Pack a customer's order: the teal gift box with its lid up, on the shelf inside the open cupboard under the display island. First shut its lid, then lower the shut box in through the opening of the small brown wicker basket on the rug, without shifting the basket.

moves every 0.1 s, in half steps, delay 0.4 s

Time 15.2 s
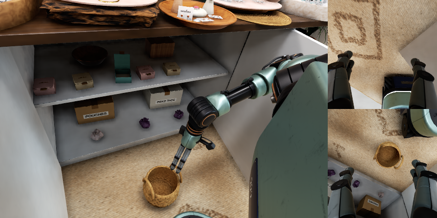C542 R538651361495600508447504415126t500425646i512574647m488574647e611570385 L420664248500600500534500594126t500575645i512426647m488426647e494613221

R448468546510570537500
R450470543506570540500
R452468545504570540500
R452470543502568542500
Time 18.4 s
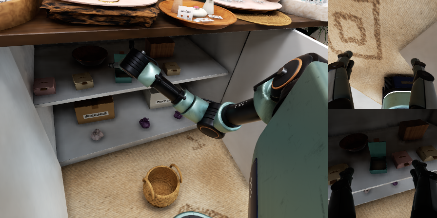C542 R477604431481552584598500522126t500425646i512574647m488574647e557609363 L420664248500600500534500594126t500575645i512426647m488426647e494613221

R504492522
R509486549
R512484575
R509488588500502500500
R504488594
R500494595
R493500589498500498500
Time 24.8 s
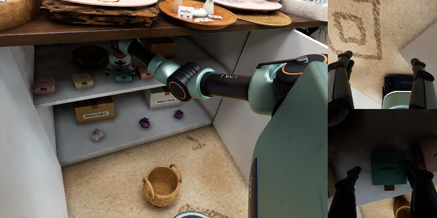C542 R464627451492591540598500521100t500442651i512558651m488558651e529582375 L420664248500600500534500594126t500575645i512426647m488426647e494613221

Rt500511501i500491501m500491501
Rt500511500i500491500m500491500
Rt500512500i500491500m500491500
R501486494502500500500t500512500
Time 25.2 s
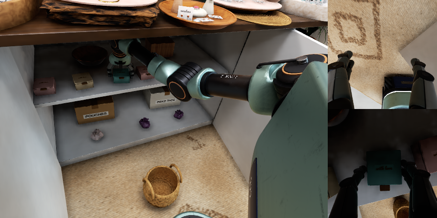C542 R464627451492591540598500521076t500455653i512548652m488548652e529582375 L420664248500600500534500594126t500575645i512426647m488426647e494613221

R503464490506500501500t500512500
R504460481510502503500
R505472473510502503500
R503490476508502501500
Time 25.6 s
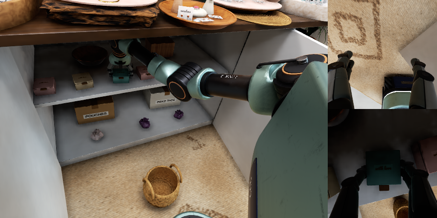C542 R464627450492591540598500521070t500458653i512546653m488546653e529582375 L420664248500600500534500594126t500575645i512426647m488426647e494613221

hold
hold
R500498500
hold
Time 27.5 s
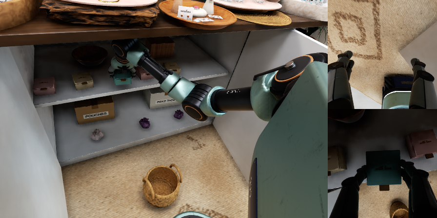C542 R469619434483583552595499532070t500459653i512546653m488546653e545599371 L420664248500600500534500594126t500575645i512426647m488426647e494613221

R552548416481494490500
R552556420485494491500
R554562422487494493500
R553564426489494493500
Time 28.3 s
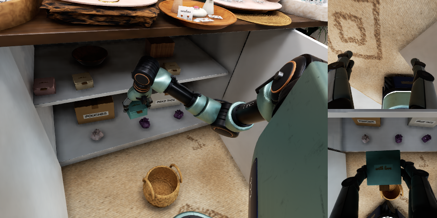C542 R489633397485593533588498547070t500459653i512546653m488546653e570610364 L420664248500600500534500594126t500575645i512426647m488426647e494613221

R558568436494496497500
R560570437492496497500
R558572440492496497500
R557574444492498497500
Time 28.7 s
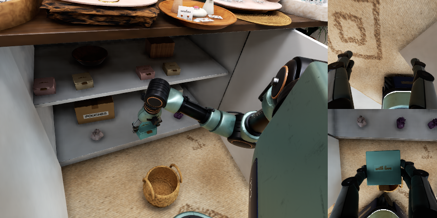C542 R500647383487595527587498549070t500459653i512546653m488546653e584614356 L420664248500600500534500594126t500575645i512426647m488426647e494613221

R557578446491498495500
R548578455492498497500
R540574462492500497500
R529562473
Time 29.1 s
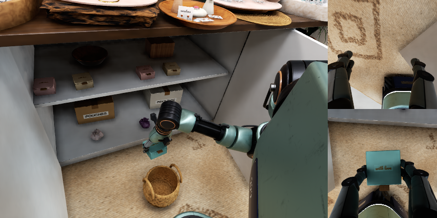C542 R512661371488597522585499552070t500459653i512546653m488546653e597615345 L420664248500600500534500594126t500575645i512426647m488426647e494613221

R516546484
R507526493
R502510498
hold
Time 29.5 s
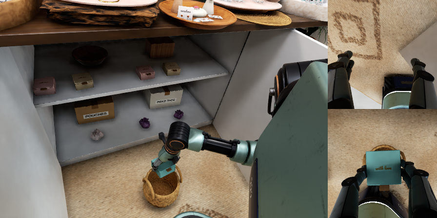C542 R523677361491598516585500553070t500459653i512546653m488546653e605615334 L420664248500600500534500594126t500575645i512426647m488426647e494613221

hold
hold
hold
R498524502t500507500i500495500m500495500
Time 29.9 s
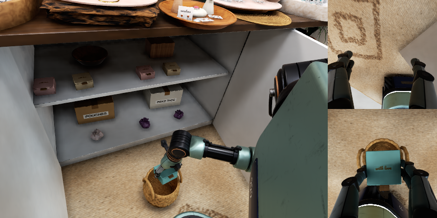C542 R525683359491598515585500553070t500459653i512546653m488546653e606615330 L420664248500600500534500594126t500575645i512426647m488426647e494613221

R494550505
R495572507498498500500
R495578507i500494500m500494500
R496580504
R498578504t500504500i500496500m500496500
R498578504
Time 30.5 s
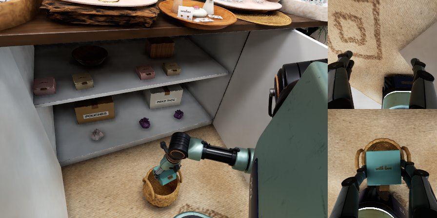C542 R524688360491598515585500553071t500459653i512547652m488547652e604616329 L420664248500600500534500594126t500575645i512426647m488426647e494613221

R498578504
R500574500
R502570498
R502560496
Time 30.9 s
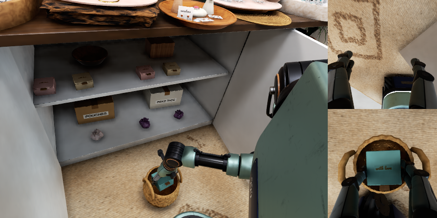C542 R524704361491599514585500553071t500458653i512547652m488547652e598619327 L420664248500600500534500594126t500575645i512426647m488426647e494613221

R501548494
R501540494
R500532496
R502526498
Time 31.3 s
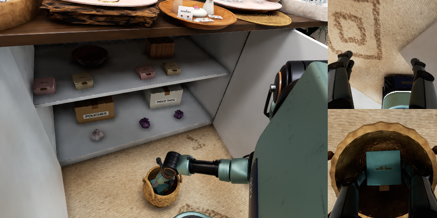C542 R524717361491599514585500553072t500458653i512547652m488547652e591621326 L420664248500600500534500594126t500575645i512426647m488426647e494613221

R502522498
R502514498
hold
hold
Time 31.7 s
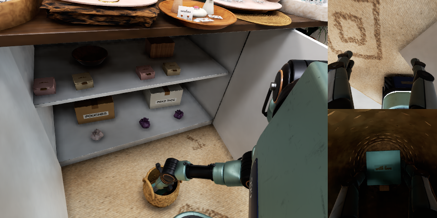C542 R524728360491599514585500553072t500458653i512547652m488547652e586622326 L420664248500600500534500594126t500575645i512426647m488426647e494613221

Rt500497500i500499500m500499500
Rt500499499i500499500m500499500
Ri500499500m500499500
Rt500499499
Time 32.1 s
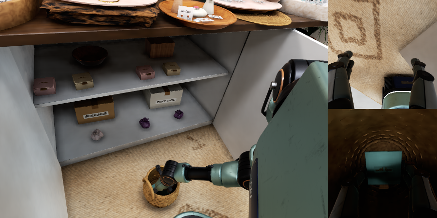C542 R524730360491599514585500553073t500456653i512547652m488547652e584622326 L420664248500600500534500594126t500575645i512426647m488426647e494613221

R498502500
hold
Rt500499499i500501500m500501500
Ri500501500m500501500
Ri500501500m500501500
Ri500499500m500499500
Rt500499499i500499500m500499500
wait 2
Rt500499499
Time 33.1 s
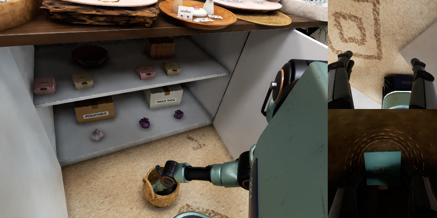C542 R524730360491599514585500553076t500454651i512547652m488547652e584622326 L420664248500600500534500594126t500575645i512426647m488426647e494613221

R500504500
R500504502
Rt500499499
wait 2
R501486506498500504500t500499499
R499470510497500510500
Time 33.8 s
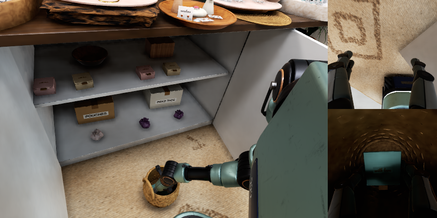C542 R524731360491599514585500553077t500453650i512547652m488546652e584622326 L420664248500600500534500594126t500575645i512426647m488426647e494613221

R499458512495500511500
R497450510495498509500t500499499
R497438508
R498428502
R500418500502500498500t500499499
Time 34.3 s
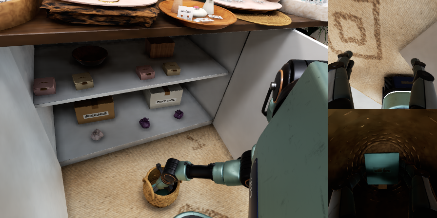C542 R524728361488598513585503553078t500452648i512547652m488546652e587622327 L420664248500600500534500594126t500575645i512426647m488426647e494613221

R500412498502502496500
R498410500503502494500
R496412502505502493500t500499499
R496430502505502491500
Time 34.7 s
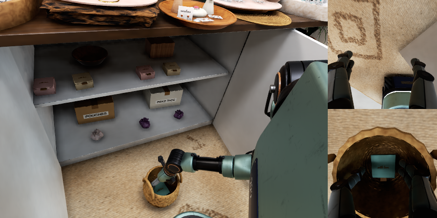C542 R523715362484598511584508554078t500451648i512547652m488546652e596619330 L420664248500600500534500594126t500575645i512426647m488426647e494613221

R494448505503502494500
R496474502
R498492502502500498500t500500499
hold
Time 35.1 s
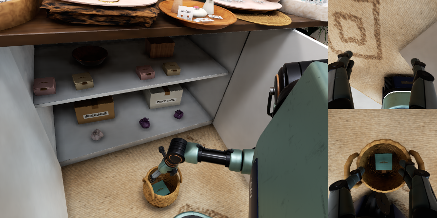C542 R523697362487598513585504553079t500450647i512547652m488546652e602617331 L420664248500600500534500594126t500575645i512426647m488426647e494613221

hold
R493476495t500490500i500516494m500516494
R487448491t500477500i500524494m500525494
R483424490t500478500i500525495m500525495
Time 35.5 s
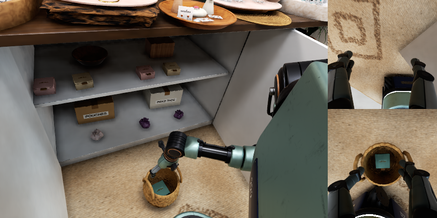C542 R523689363491598515585500553080t500450646i512547652m488546652e602617332 L420664248500600500534500594126t500575645i512426647m488426647e494613221

R481416490t500485500i500515498
R483424492t500495500
R489446493t500498500
R494472497
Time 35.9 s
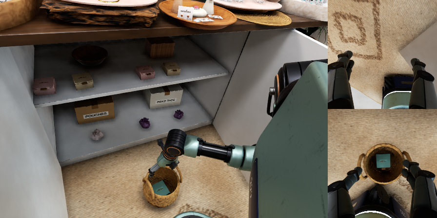C542 R521684362491598515585500553102t500439646i512559649m488558649e602617332 L420664248500600500534500594126t500575645i512426647m488426647e494613221

hold
hold
R500502498t500501500
hold
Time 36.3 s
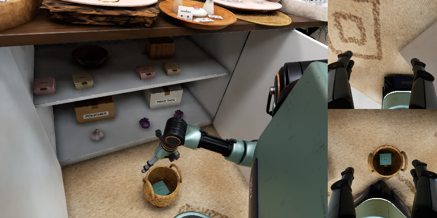C542 R518669360491598515585500553126t500425646i512574647m488574646e601617334 L420664248500600500534500594126t500575645i512426647m488426647e494613221

hold
hold
hold
hold
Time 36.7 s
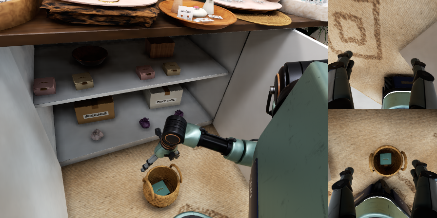C542 R518668360491598515585500553126t500425646i512574647m488574646e600617335 L420664248500600500534500594126t500575645i512426647m488426647e494613221

hold
hold
hold
hold
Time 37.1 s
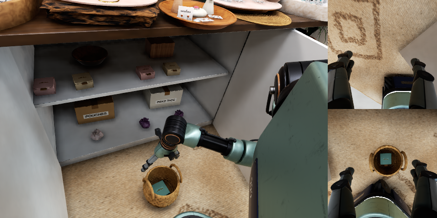C542 R518668360491598515585500553126t500425646i512574647m488574646e600617335 L420664248500600500534500594126t500575645i512426647m488426647e494613221

hold
hold
hold
hold
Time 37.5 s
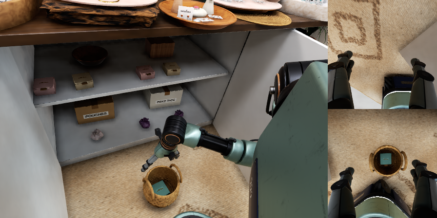C542 R518668360491598515585500553126t500425646i512574647m488574646e600617335 L420664248500600500534500594126t500575645i512426647m488426647e494613221

done
